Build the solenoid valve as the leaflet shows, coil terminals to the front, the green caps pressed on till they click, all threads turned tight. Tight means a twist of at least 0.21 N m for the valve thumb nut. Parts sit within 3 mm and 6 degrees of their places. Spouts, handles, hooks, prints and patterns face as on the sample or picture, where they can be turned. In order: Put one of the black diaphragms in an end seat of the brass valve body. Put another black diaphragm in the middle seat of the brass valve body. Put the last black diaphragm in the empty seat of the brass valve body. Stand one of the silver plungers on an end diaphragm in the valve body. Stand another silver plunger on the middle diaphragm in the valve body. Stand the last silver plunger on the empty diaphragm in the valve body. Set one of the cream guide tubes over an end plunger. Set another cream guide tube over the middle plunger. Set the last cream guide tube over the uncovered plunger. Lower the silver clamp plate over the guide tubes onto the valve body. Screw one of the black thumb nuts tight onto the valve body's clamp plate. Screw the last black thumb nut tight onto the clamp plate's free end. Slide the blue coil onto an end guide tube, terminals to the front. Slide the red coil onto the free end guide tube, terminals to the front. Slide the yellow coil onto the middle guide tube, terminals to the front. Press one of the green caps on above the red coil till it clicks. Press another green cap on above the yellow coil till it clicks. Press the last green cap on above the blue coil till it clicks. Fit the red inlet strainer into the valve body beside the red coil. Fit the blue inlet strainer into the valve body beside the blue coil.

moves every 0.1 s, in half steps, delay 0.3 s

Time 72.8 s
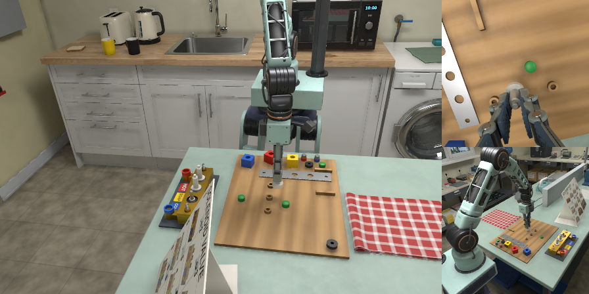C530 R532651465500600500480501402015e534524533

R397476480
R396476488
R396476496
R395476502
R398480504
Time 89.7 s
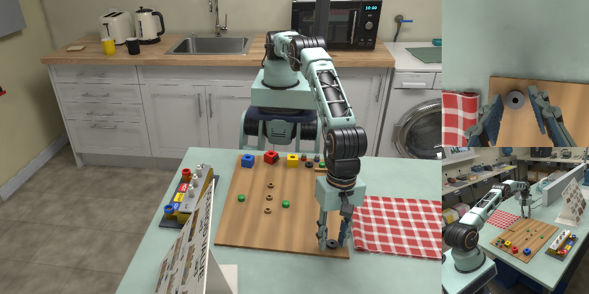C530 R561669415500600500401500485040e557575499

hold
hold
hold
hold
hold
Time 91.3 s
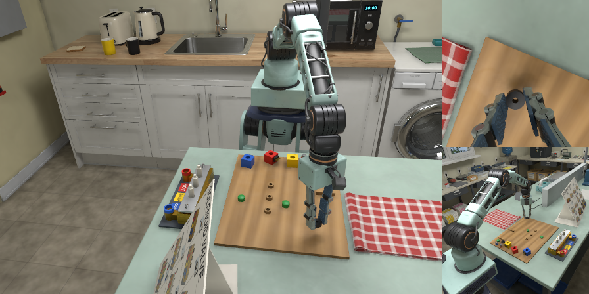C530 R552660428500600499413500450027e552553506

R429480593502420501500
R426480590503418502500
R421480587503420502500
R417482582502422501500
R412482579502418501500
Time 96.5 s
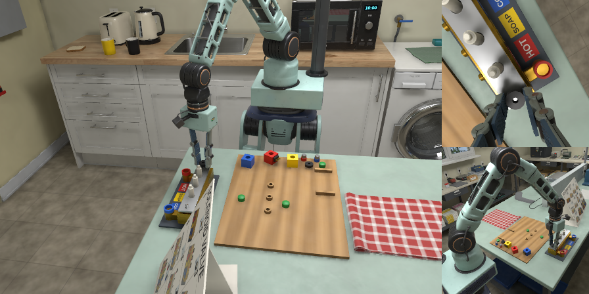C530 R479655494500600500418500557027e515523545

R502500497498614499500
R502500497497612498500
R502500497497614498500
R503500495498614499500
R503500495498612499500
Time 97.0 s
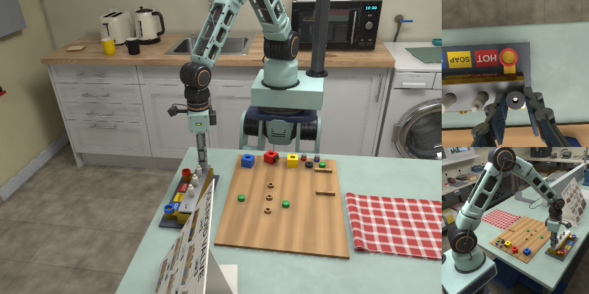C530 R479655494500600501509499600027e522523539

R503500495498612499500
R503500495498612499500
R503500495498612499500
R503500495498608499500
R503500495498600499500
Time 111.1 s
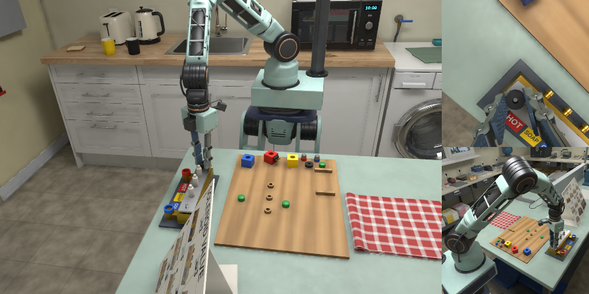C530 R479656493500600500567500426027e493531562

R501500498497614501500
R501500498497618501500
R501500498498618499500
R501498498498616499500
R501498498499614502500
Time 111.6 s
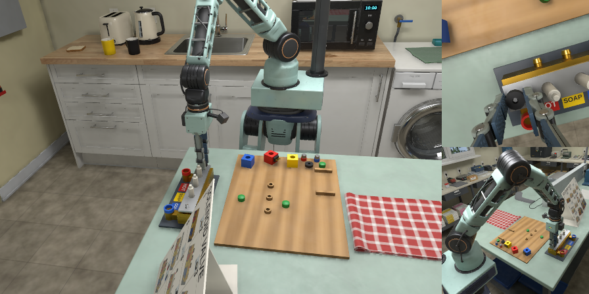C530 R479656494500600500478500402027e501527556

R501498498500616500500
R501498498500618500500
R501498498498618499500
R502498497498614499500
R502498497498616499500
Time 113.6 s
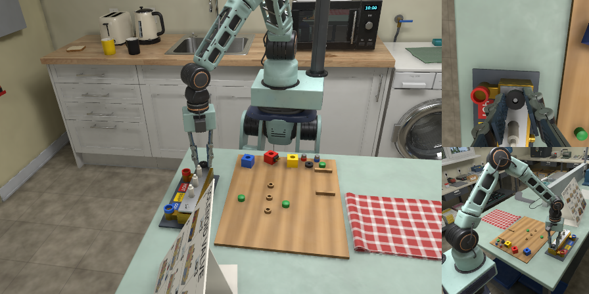C530 R479656494500600500599500512027e533526530

hold
hold
hold
R502498494498498499510
R502498494498498499509
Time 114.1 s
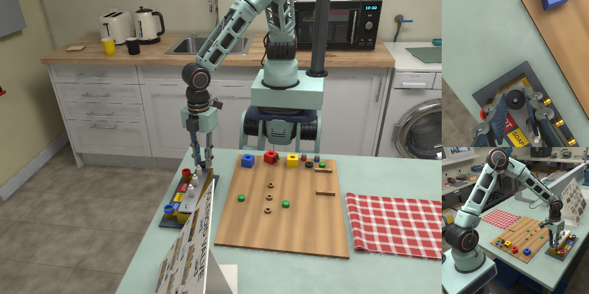C530 R479656494499600500588501452027e538528526

hold
hold
R501502503501482498500
R502502501500450500500
R500500500500418500500
R499498502500396500500
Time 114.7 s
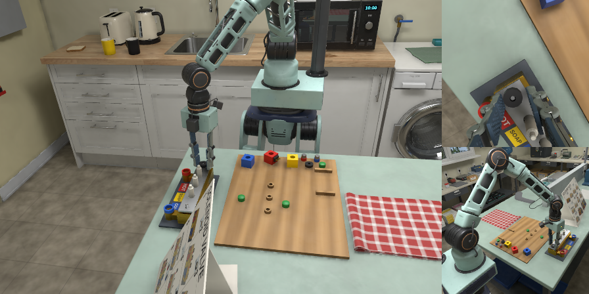C530 R479656493499600500588500453036e538528526

R499500502501388503500
R500500500501386503500
R500500500500384500500
R499500502500382500500
R499500502500382500500e465492530
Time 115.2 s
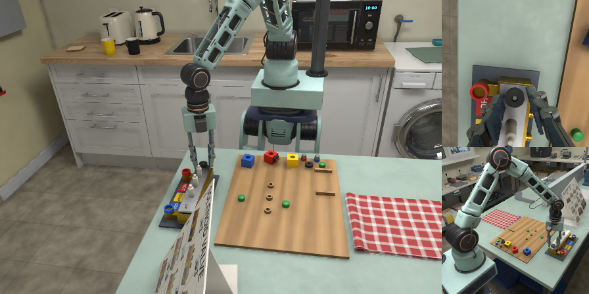C530 R479656493500600500596500527036e532526531

R500498500499384502500
R500500500499386502500
R502500501502382501500
R500500500502384501500
R500500500502384501500
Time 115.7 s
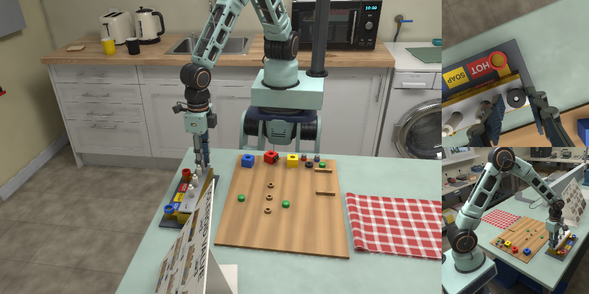C530 R479656493500600500521500598036e524523538

R499500502500384500500
R499500502500384500500
R499500502502384501500
R500500500502384501500
R500500500500382500500e464506527
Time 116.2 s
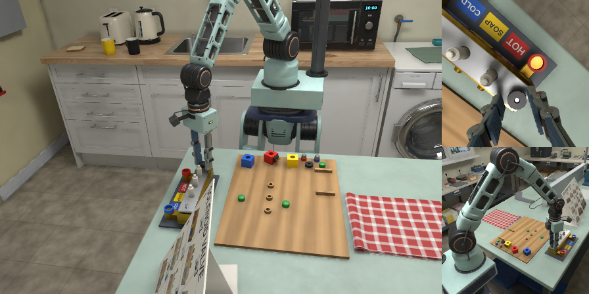C530 R479656493500600500423500563036e516523544

R500502500500386500500
R500502500500386500500
R500500500502384501500
R499500502502384501500
R500502500500384500500
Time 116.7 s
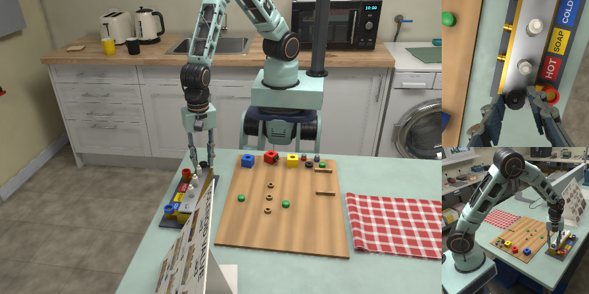C530 R479656493500600500408500461036e508524550

R500500500500382500500
R501500503500384500500
R502502501502384501500e464520527
R500502500502382501500
R500500500501390498500
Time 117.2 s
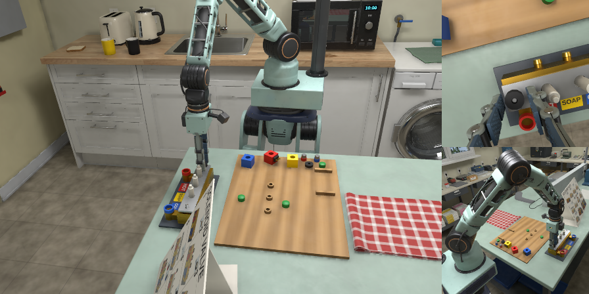C530 R479656493500600500482500402036e500527557

R500500500501406498500
R500500500500436500500
R500500500500470500500
R499500502500492500500
hold
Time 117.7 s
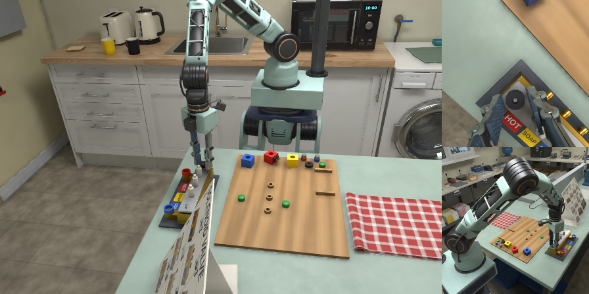C530 R479656493500600500581500441036e491533563

hold
R501500498500502500464
hold
R500500500
hold
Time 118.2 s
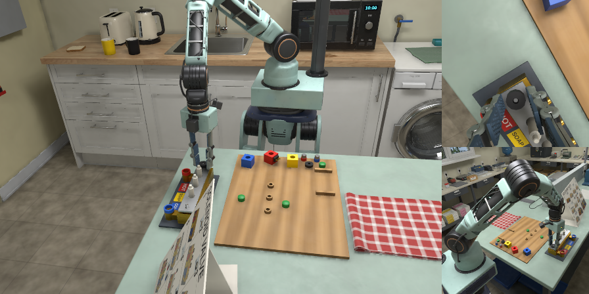C530 R479656493500600500588500453036e490533564

hold
hold
R500500500500518500500
R500500500500548500500
R500500500500578500500
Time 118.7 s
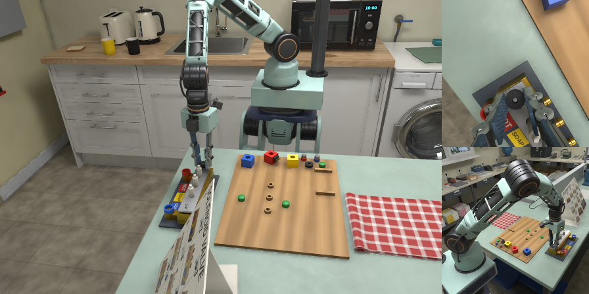C530 R479656493500600500588500453027e490533564

R500500500498598499500
R500500500498608499500
R501500498498612499500
R501500498498612499500
R501498498497610501500
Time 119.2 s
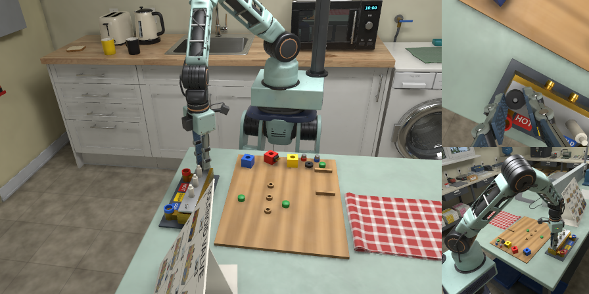C530 R479656493500600500543500410027e494530560

R501498498499610502500
R501498498499612502500
R501498498498614499500
R501498498497610501500
R502498497499610502500
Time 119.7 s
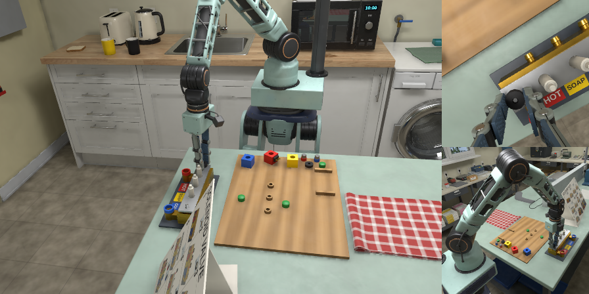C530 R479656494500600501443501418027e503526554

R502498497500610500500
R500498496498612499500
R500498496498612499500
R500498496498612499500
R500498496498612499500e524498484
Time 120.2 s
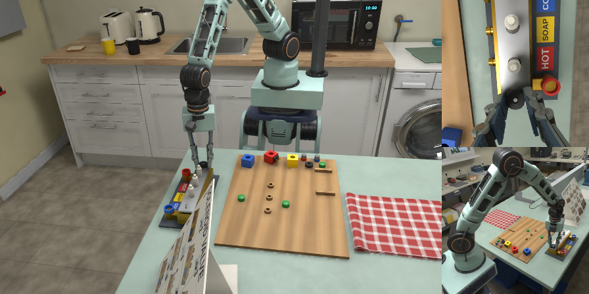C530 R479657494500600501400500508027e511524548

R500498496498610499500
R500498496498612499500
R500498496498610499500
R500498496498610499500
R500498496498612499500
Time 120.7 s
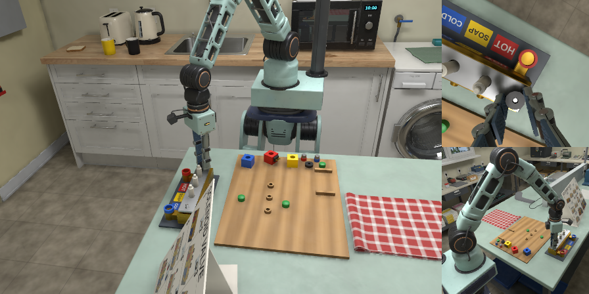C530 R479657494500600501448499586027e518523542

R500498496497612501500
R500498496497612501500
R503498495498612499500
R503498495498612499500
R503498495498612499500
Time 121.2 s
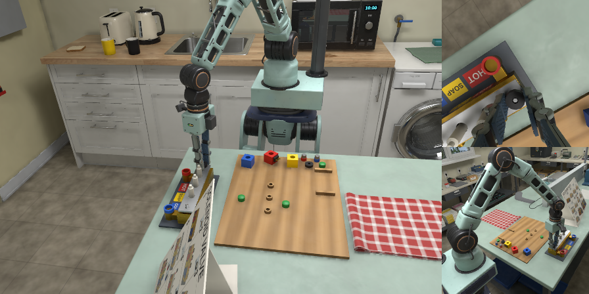C530 R479657494500600501548499588027e526524536

R503498495498612499500
R503498495498612499500
R503498495500602500500
R503498495499586497500
R503498495498568499500
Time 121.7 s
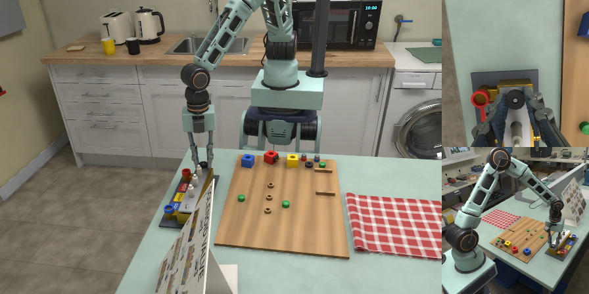C530 R479657494500600500600500502027e534527530

R503498495498556499500
R505498496499540497500e503502495
hold
R507496497499504497500
hold
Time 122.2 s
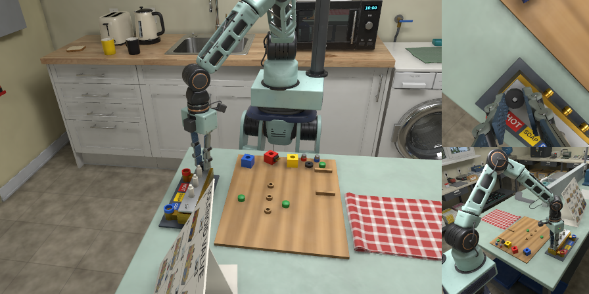C530 R478657494499600500572501430025e540530524

hold
R507496497499500497511
hold
hold
R502498504500500500500
R500502504500482500500
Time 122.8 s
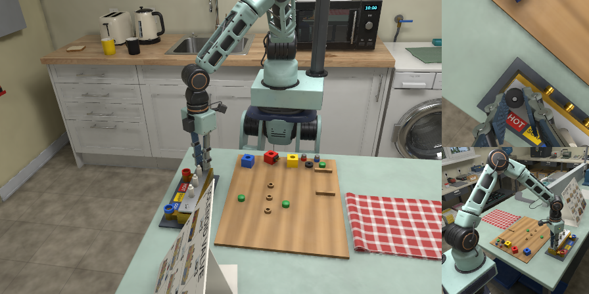C530 R478657494499600500569501428025e540530524

R500502504500452500500
R498500503500424500500
R500498504502402501500
R498498503501388503500
R499498502499386502500
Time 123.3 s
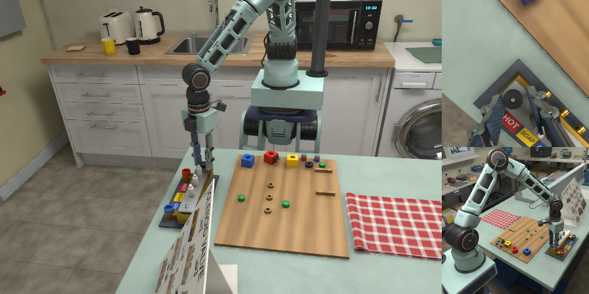C530 R479656493500600500576500435036e538529526

R499500502500394500500
R500500500500412500500
R500500500500438500500
R500500500500470500500
hold
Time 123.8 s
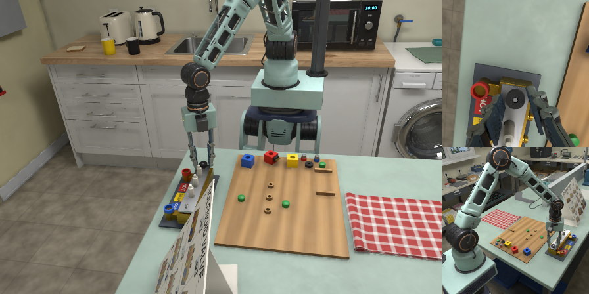C530 R479656494500600500597500525036e531525532

R500500500
hold
hold
R500500500500502500464
hold
hold
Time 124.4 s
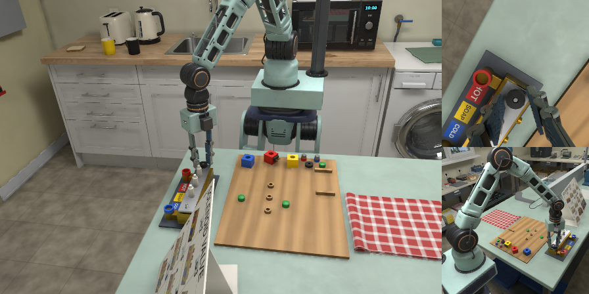C530 R479656494500600500581500559036e529525534

hold
hold
hold
R500500500500502500500
R500500500500512500500
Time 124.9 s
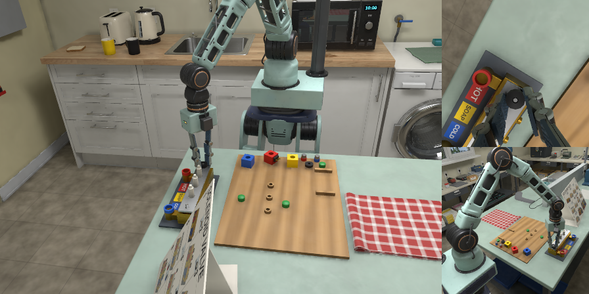C530 R479656494500600500582500558026e529525534

R500500500500528500500
R500500500500538500500
R500500500500542500500
R500500500500540500500
R500500500500532500500
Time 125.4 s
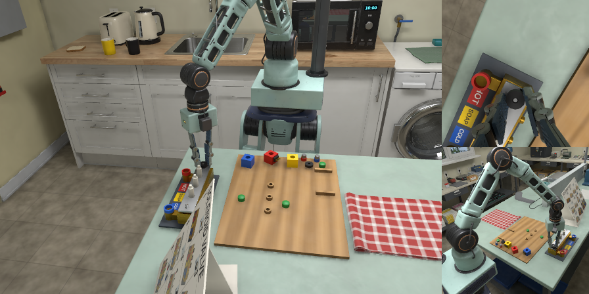C530 R479656494500600500588500548026e530525533

R500500500500520500500
R500500500
hold
hold
R500500500500512500500
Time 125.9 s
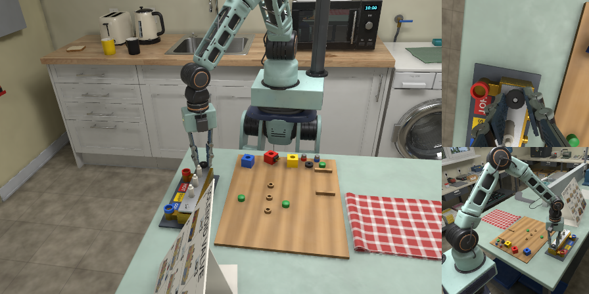C530 R479656494500600500597500525027e532525531

R500500500500522500500
R500500500500524500500
R500500500500520500500
R500500500500512500500
hold
hold
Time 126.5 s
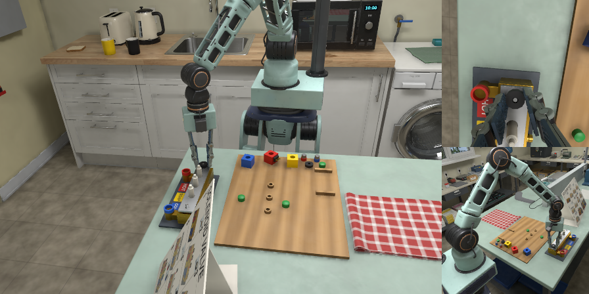C530 R479656494500600500599500513027e533526531

R500500500500502500510
R500500500500502500509
hold
hold
R500494500
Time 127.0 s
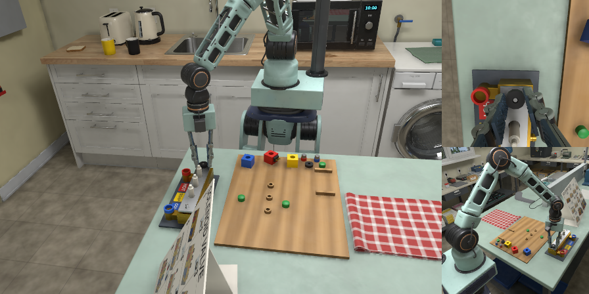C530 R479656494500600500600500509027e533526530

R500486500
R504472500
R512460503500496500500
R528458504500490500500
R550468508500484500500
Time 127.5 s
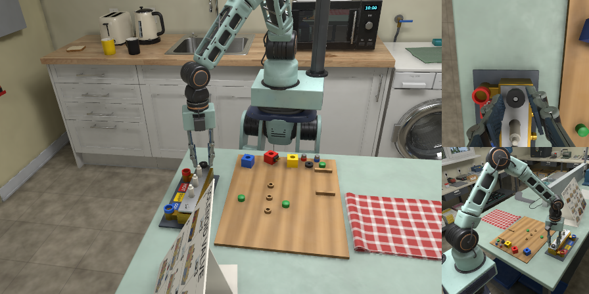C530 R479655494500600500600500508036e534525531

R573484508500478500500
R593500510501472498500
R608510512501468498500
R615514514500464500500
R619512514500462500500
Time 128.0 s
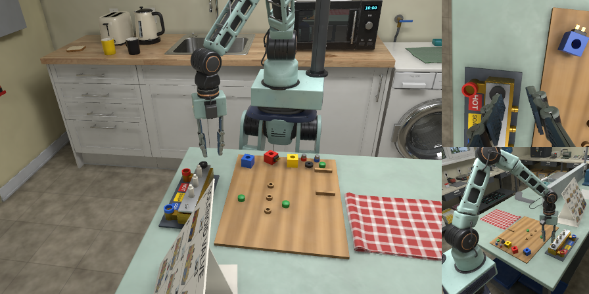C530 R489646495500600499598501519036e541518539

R619512514500464500500
R619512514501464498500
R616512515501464498500
R616512515501464498500
R619512514501464498500
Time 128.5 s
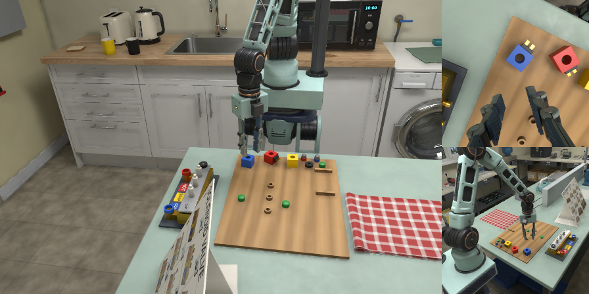C530 R520649499499600499586501550036e552512548

R612512514500466500500
R601514512500470500500
R583518510501474498500
R562526506501480498500
R540530504501488498500
